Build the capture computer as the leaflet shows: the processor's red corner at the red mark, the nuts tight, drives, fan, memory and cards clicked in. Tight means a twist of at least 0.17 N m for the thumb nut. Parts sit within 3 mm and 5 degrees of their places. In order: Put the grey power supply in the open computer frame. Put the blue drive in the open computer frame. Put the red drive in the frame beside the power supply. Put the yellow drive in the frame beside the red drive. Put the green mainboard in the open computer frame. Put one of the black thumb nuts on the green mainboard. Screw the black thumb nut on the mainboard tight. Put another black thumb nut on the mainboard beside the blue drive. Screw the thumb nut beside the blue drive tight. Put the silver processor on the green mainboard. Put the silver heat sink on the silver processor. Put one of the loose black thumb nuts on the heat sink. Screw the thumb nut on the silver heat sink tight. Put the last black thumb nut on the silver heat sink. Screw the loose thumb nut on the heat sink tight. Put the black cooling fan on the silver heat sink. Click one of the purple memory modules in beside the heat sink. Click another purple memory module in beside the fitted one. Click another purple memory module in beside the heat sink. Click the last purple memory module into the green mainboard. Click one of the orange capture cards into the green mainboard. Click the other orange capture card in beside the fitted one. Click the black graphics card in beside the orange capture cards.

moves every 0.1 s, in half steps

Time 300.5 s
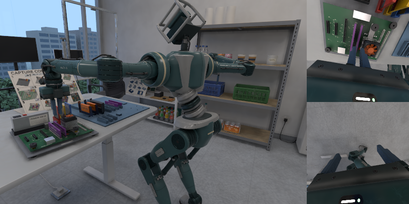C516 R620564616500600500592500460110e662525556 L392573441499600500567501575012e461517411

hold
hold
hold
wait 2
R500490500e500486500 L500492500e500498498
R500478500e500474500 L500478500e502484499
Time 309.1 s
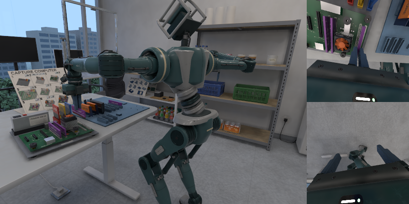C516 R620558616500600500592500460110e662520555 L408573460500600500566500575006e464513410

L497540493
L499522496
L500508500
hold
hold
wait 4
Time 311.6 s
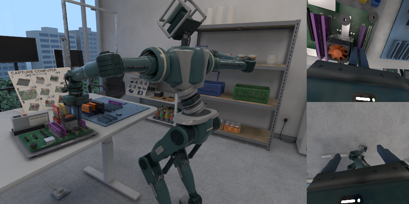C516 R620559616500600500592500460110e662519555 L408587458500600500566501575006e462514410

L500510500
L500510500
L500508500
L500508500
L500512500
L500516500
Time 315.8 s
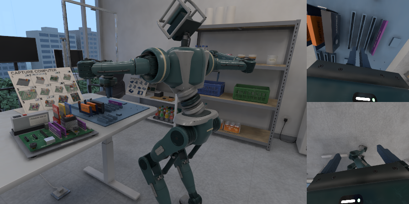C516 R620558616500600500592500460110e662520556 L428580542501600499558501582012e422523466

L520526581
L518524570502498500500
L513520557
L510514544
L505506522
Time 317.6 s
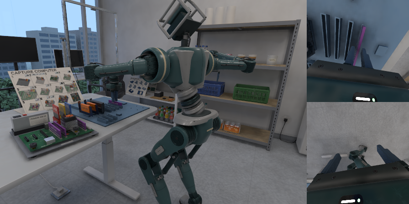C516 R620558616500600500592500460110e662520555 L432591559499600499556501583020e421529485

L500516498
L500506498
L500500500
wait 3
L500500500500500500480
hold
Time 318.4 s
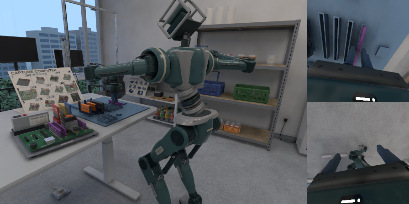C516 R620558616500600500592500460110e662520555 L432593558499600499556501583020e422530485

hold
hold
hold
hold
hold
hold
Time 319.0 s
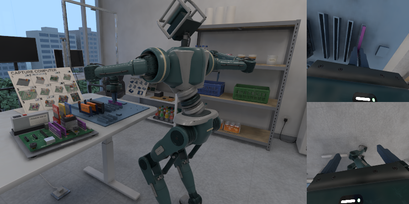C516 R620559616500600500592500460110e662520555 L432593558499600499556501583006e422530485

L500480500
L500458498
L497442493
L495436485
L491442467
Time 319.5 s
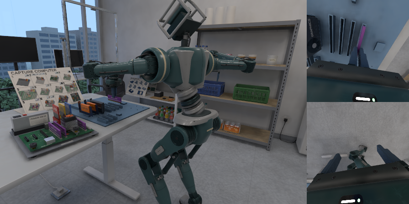C516 R620559616500600500592500460110e662520555 L432583557499600500556501583006e421526483

L490454446500502500500
L485460425e502478422
L480464409500504500500e509476412
L479470405e516478407
L478474402498504500500e523486401
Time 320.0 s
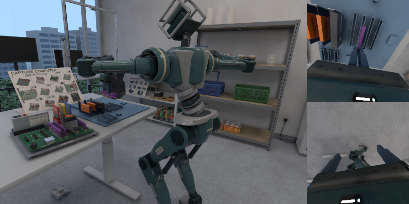C516 R620559616500600500592500460110e662520555 L428571539499600500558501582006e422520461

L478480400498504500500
L478488400500504500500
L479496398500506500500
L479500398498506500500
L479502398498504500500
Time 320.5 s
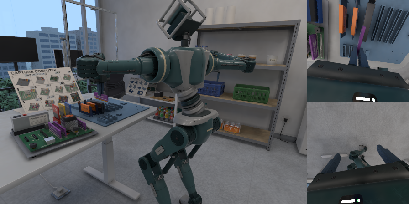C516 R620558615500600500592500460110e662520555 L421567508499600500562500579006e434518434

L479502398500504500500
L477502398500504500500
L477504398498504500500
L477508398498504500500e568494446
L480512403500504500500e566500454
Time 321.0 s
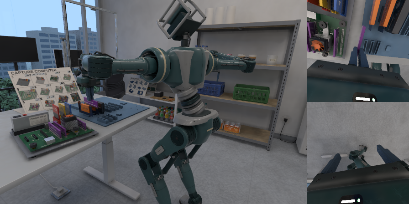C516 R620559616500600500592500460110e662520555 L415568480500600500565500576006e453515416

L481518413
L485528433498502501500
L489542452498502501500
L494552472
L495550485500500500500
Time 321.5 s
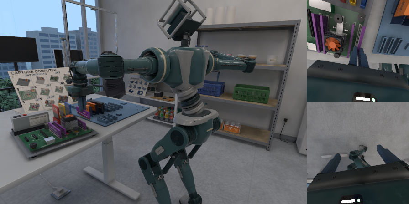C516 R620558616500600500592500460110e662520555 L412578464500600500566500575006e463514410

L498540491
L499524496
L500506500
hold
hold
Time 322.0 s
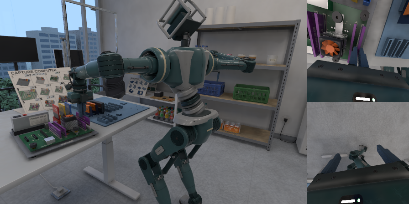C516 R620558616500600500592500460110e662520555 L412584462500600500566500575006e463514410

hold
L500500500
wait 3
L500502500
L500506500
L500510500
L500510500
L500510500e498508501
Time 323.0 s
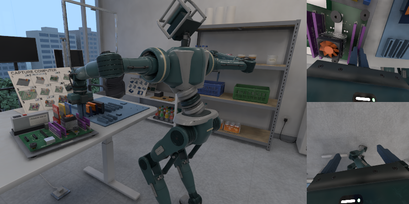C516 R620558616500600500592500460110e662520555 L412585462500600500566500575006e463514410

L500510500
L500510500
L500510500
L500510500
L500510500
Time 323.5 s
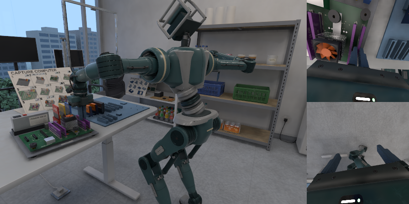C516 R620558616500600500592500460110e662520555 L412588462500600500566500575006e462514410

L500510500
L500512500
L500516500
L500520500
L500522500
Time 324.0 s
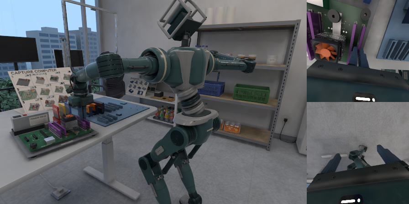C516 R620559616499600500592501460110e662520555 L412588462499600500566501575006e462514410

L500526500
hold
L500524500
L500520500
L500514500
L500510500
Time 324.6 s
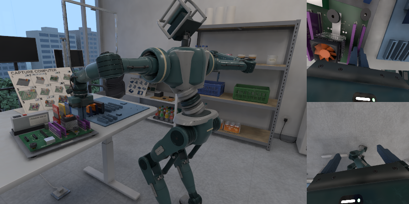C516 R620559616500600500592500460110e662520555 L412589462499600500566501575006e462514410

L500504500
L500500500
L500498500
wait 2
L500500500500500500510
L500500500500500500506
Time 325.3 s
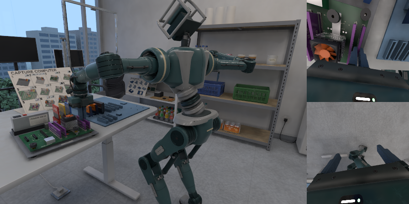C516 R620558616500600500592500460110e662520556 L412589462499600500566500575006e462514410

hold
L500496502
L500474502
L499452506
L496448516
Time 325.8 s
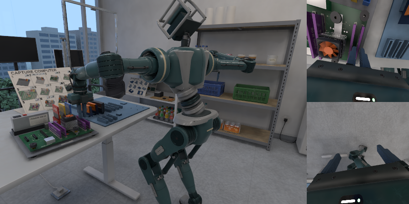C516 R620558616500600500592500460110e662520556 L411584463499600500566500575012e463514410

L493456531500498500500
L485468554500496500500
L478480575500494498500
L475488589500492498500
L474490594500490500500
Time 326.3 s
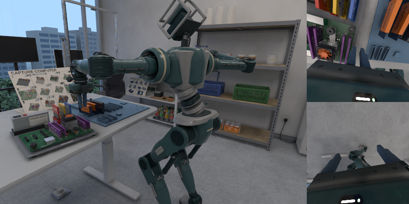C516 R620558616500600500592500460110e662520555 L407575479500600501563500578012e450515418

L474490593500490500500
L475492589500492500500
L480494577500494500500
L482494566500494500500
L486494552
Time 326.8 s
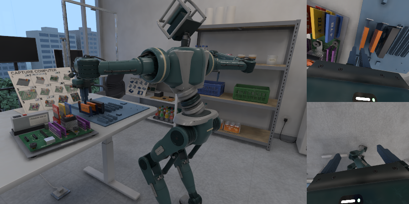C516 R620558616500600500592500460110e662520555 L401573502500600500557500582012e434519435

L488496540e476500533
L493498523e485496519
Le497498505
hold
hold
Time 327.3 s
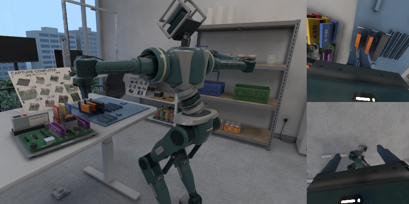C516 R620559615500600500592500460110e662520555 L399573507500600500556500583012e431519440

L502500500500500500516
hold
L500500500
hold
hold
hold
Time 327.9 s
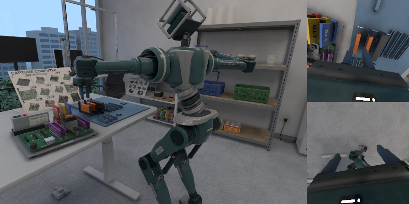C516 R620558616500600500592500460110e662520555 L399573508500600500556500583028e431519440

L498514500
L498530500500498500500
L498542500
L500546500
L500542500
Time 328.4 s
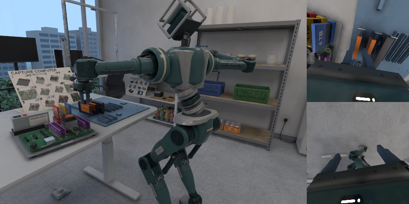C516 R620558616500600500592500460110e662520555 L399580507500600500556500583028e431520440

L500536500
L500528500
L500520500
L500510500
hold
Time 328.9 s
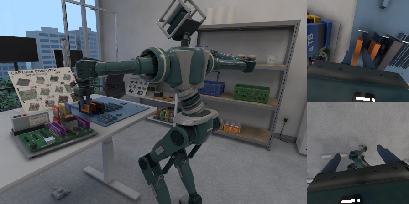C516 R620558616500600500592500460110e662520555 L399588507500600500556500583028e431521441

hold
L500500500500500500472
hold
hold
hold
hold
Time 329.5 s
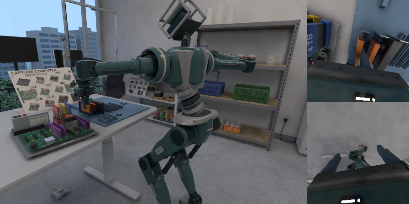C516 R620559616500600500592500460110e662520555 L399588508500600500556500583012e431521441

hold
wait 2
L498478500
L499454496
L501436488
L504428476500502500500
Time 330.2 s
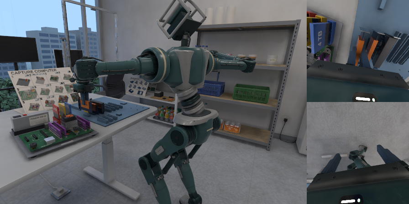C516 R620558616500600500592500460110e662520555 L399579506500600500555500583012e432520439

L504422456
L505422433500502500500
L504426423
L499432418500502500500
L495450415498504500500e537500457
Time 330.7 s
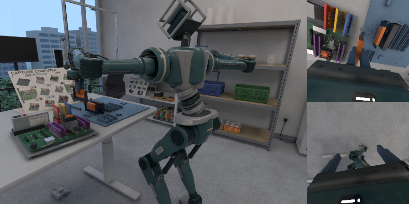C516 R620559616500600500592500460110e662520555 L400559489499600501557500582012e441517427

L491468407498504500500e538504460
L484488404500504500500e543506459
L477500396500504500500
L469506396498506500500
L462510399498506500500
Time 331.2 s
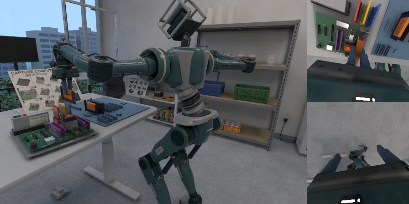C516 R620558616500600500592500460110e662520555 L394555462500600501561500579012e452517416

L457518404500504502500
L452526408500504502500
L446536413498504501500e493504503
L444546423498504500500
L441550429500504502500
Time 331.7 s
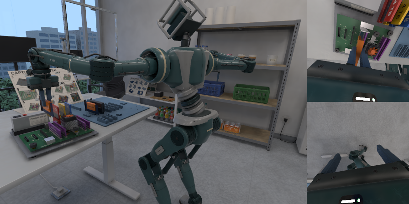C516 R620558616500600500592500460110e662520555 L381564437501600501564499577012e452517416

L441550435500504502500
L447548444
L452544458498502501500
L462536468
L470528479
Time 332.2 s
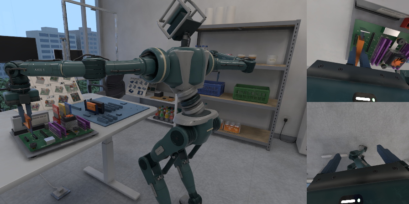C516 R620558616500600500592500460110e662520555 L369575423500600500566500575012e443518424

L482516490
hold
hold
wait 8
L500500502
hold
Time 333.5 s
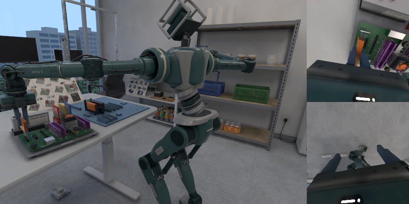C516 R620558616500600500592500460110e662520555 L366578421500600500566500575012e441518427

hold
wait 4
L500502500
L502506500
L501510502
L500510502500502500500
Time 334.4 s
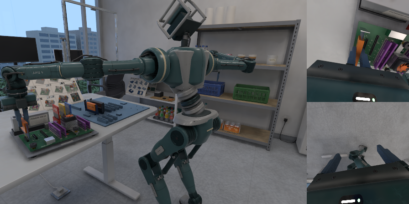C516 R620558616500600500592500460110e662520555 L366580422500600500566500575012e441518427

L500510502
L500512500
L500512498
L500510500
L500510500
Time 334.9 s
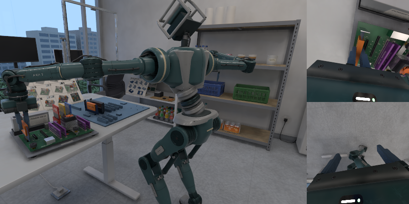C516 R620558616500600500592500460110e662520555 L366583422500600500567500574012e440518427

L500510500
L500508500
L500512500
L500516500
L500520500
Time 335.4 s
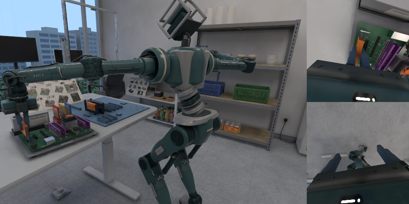C516 R620559616500600500592500460110e662520555 L366584422499600500567501575012e440519427

L500520500500500498500
hold
L500518498
L500514498
L502508499
L502504499
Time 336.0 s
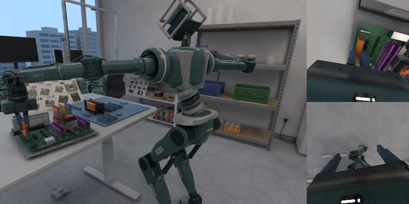C516 R620559616500600500592500460110e662520555 L366584422500600500567500575012e440519428

L502502500
hold
hold
L500502500500500500516
L500500500
hold
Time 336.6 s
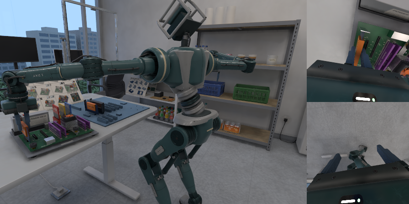C516 R620558616500600500592500460110e662520556 L366584422500600500567500575022e440519427

L500496500
L501474502
L503450507
L507444516
L512454527
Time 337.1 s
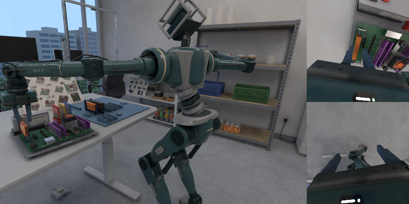C516 R620558616500600500592500460110e662520555 L366575424500600500567500575028e442518426

L521470550
L529482568500498500500
L534492584500496498500
L538496591500496498500e511504488
L539498596502496499500e508506492
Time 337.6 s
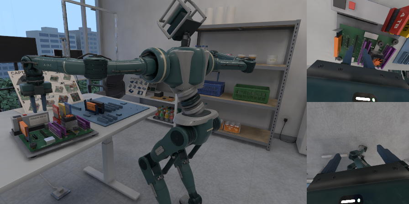C516 R620559616500600500592500460110e662520556 L374570443500600499565501576028e446517421

L540496594502496499500e503502497
L539498596500496498500e495500503
L539500596500496500500e488500509
L540500594500496498500e484502515
L540498594502494499500
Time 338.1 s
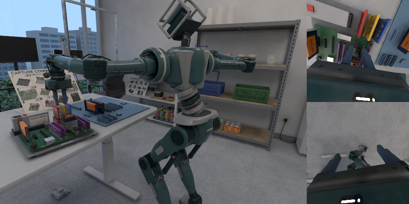C516 R620559616500600500592500460110e662520555 L385569469500600499562501579028e444518423

L537500595
L537500595500496498500
L539502596500496498500
L540506594500496500500
L537510589502496500500
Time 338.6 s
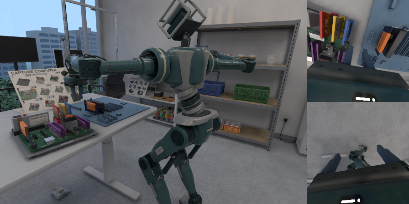C516 R620558616500600500592500460110e662520555 L396570495500600500558500581028e436518432

L534512584
L532512573500498498500
L527510562e474500539
L521508550500498500500e480498532
L516508539e484498525
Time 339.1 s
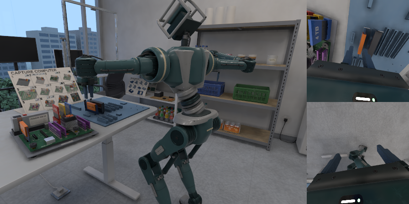C516 R620558616500600500592500460110e662520555 L404573514500600500556500583028e429518443

L508504520
L503500507
hold
hold
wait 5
L500520500
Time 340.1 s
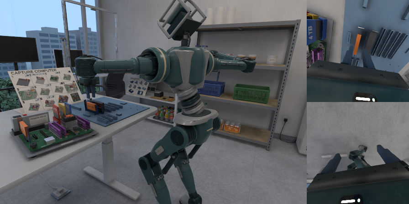C516 R620558616500600500592500460110e662520555 L405573516500600500556500583028e428518445

L500542502
L500552500501500502500
L500552500
L500544500500500500500
L500532500
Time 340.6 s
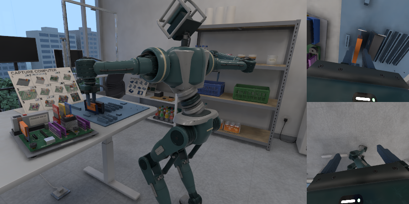C516 R620558616500600500592500460110e662520555 L405586516499600500556500583028e428521446

L500516500
L500504500
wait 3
L500500500500500500472
hold
hold
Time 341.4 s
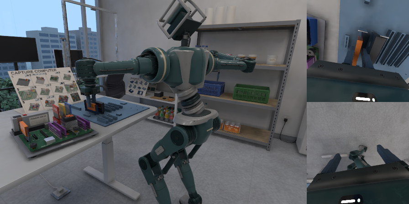C516 R620558616500600500592500460110e662520555 L405588516499600500556500583019e428521446

hold
hold
hold
hold
hold
L500478498
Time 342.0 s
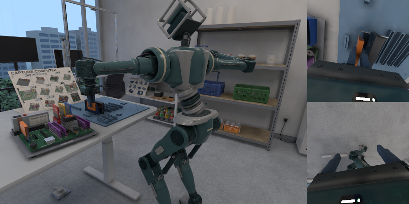C516 R620559616500600500592500460110e662520555 L405588516500600500556500583012e428521446

L499456498
L495438488
L492432480
L483432457
L476436437500502500500
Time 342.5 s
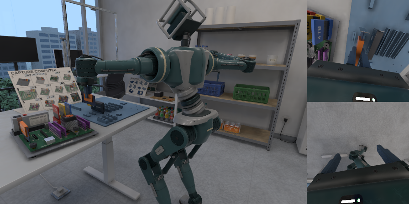C516 R620559616500600500592500460110e662520555 L402570509499600500556500583012e430519441

L470438425
L469440421500504500500
L468446417498504500500
L468452410498504500500
L465466405500504500500
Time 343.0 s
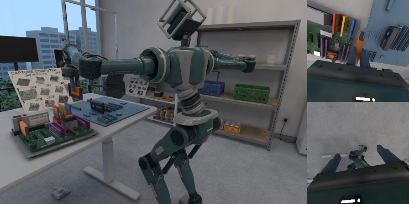C516 R620559616500600500592500460110e662520555 L394556489500600500559500581012e438517430

L463482403500504502500
L461492403498506501500e525506471
L461494403498506500500e520508478
L460494400498504500500e517504481
L461496403500504502500e514502485
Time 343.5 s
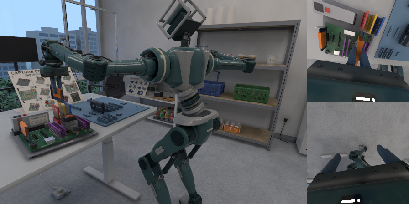C516 R620558616500600500592500460110e662520556 L383553459500600500563500578012e445518423

L462496401500504502500e509502490
L462496401498504500500e503500497
L464496407498504500500e495500503
L466500416
L474514434498502501500
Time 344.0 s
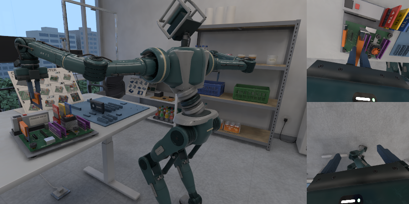C516 R620559615500600500592500460110e662520555 L373553434501600501565499576012e445518422

L482532455
L488556474
L493574488
L496578493
L497570495
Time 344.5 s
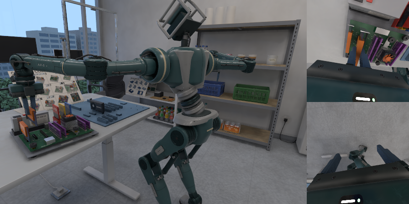C516 R620558616500600500592500460110e662520555 L371570428500600499566500575012e446518422

L499558498
L500544498
L500522500
L500506500
hold
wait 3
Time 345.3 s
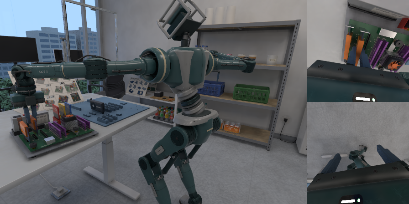C516 R620558616500600500592500460110e662520555 L371578428500600500566500575012e446518422

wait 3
L500502500
L502506500502502500500
L502510500
L500512500
L500510500
